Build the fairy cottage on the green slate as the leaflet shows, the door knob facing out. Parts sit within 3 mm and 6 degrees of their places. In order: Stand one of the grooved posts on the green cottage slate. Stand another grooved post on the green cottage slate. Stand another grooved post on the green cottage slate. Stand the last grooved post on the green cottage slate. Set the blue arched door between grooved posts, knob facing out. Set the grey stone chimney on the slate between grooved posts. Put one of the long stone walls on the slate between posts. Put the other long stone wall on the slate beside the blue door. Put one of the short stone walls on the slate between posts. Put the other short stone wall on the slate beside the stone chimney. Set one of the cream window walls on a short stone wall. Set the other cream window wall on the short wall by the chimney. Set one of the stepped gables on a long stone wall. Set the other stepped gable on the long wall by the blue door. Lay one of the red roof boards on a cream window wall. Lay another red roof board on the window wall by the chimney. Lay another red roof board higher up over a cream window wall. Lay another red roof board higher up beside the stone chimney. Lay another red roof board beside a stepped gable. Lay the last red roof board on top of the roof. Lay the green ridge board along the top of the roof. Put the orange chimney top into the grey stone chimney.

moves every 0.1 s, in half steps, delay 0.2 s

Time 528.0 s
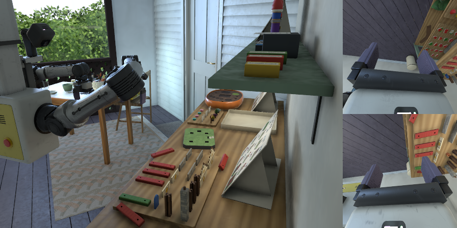C520 R452591554500600500593500463094e460548473 L372609622500600500593500463094e293572640

hold
R500496500 L500496500
R500488500e500488500 L500488500e500488500
R500476500e500474500 L500476500e500474500
R500464500e500464500 L500464500e500464500
R500456500e500458500 L500456500e500458500
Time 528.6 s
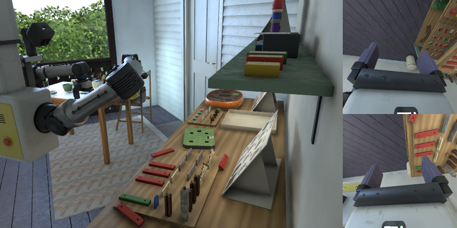C520 R452587554500600500593500463094e459545473 L372605622500600500593500463094e293570640

R500446500e497452499 L500446500e502452499
R500452500e498454501 L500452500e500454500
R500456500e500458500 L500456500e500456500
R500458500e500458500 L500458500e500458500
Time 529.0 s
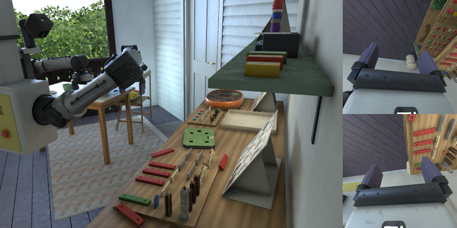C520 R452576554500600500593500463094e459535473 L372594622500600500593500463094e293560640

R500458500e500458500 L500458500e500458500
R500460500e500458500 L500460500e500458500
R500460500e500458500 L500460500e500458500
R500460500e500458500 L500460500e500460500
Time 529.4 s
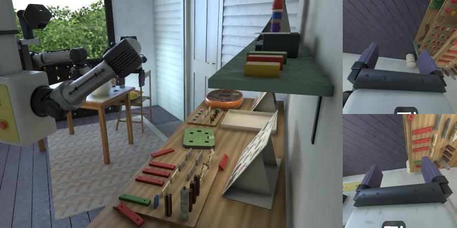C520 R452567554500600500593500463094e459526473 L372585622500600500593500463094e293550640

R500456500e500458500 L500456500e500458500
R500460500e500460500 L500460500e500460500
R500462500e500460500 L500460500e500460500
R500460500e500460500 L500460500e500460500
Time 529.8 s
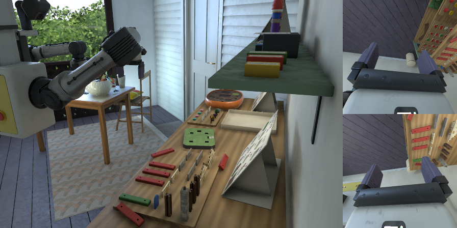C520 R452558554500600500593500463094e459517473 L372576622500600500593500463094e293541639

R500460500e500460500 L500460500e500460500
R500464500e503462501 L500464500e500462500
R500472500e504466499 L500472500e499466503
R500484500e503478501 L500484500e498478501
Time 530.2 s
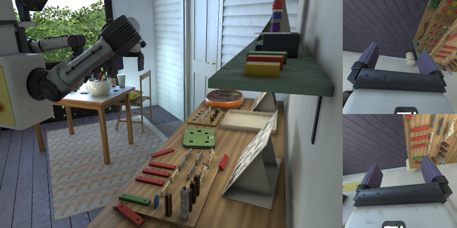C520 R452550554500600500593500463094e459508473 L372568622500600500593500463094e293532640

R500494500
hold
hold
hold
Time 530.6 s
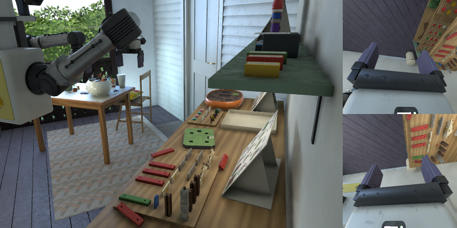C520 R452549554500600500593500463094e460505473 L372566622500600500593500463094e293530640

hold
B500500499
B500499495
B500496488
B500494480
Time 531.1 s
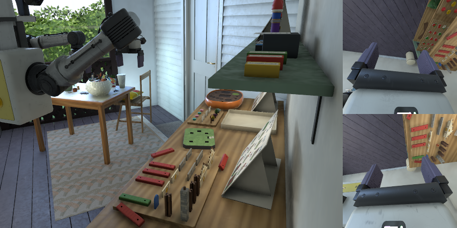C520 R452548553500600500593500463094e459505472 L373566622500600500593500463094e294530640

B500492473
B500490467
B501488461
B502486454
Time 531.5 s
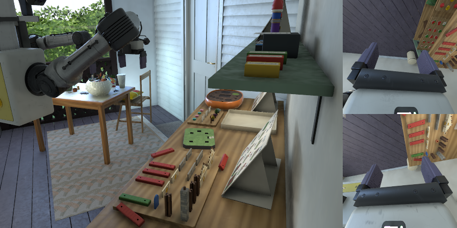C520 R459548540500600500589500454094e458505460 L386566615500600500589500454094e306530641

B502484448
L500500500 B502482443
B504480438
B506478433
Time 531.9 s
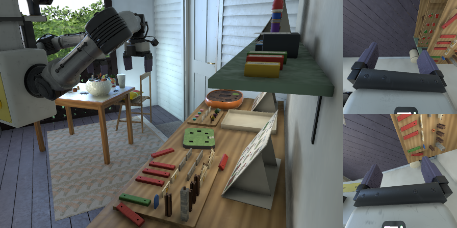C520 R466548520500600500582500442094e454505439 L405566605500600500582500442094e332530641

B507476429
B509475425
B511474422
B513473420
